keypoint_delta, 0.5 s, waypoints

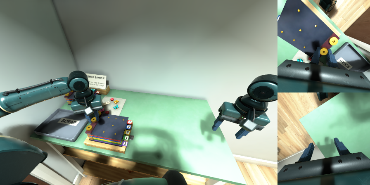R 345 371 233, 0 100 1, -90 0 44, 68. L -214 404 318, 0 100 -1, -96 -1 -29, 23. Base. Camera 1310, 0 61 79, 100 0 0

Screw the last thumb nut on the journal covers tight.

R500500500 L499500499517500543484500460 B500500500
